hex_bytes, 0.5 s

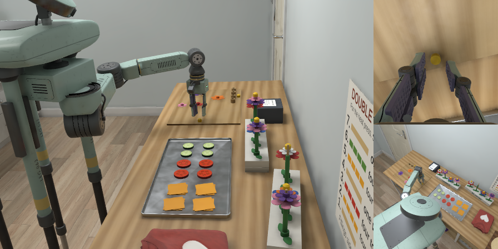R 11 622 1562, 0 100 0, 92 0 -40, 31. Base. Camera 1479, -3 40 92, 100 7 0

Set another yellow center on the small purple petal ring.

80E7FC8C3800800800BE0800800800
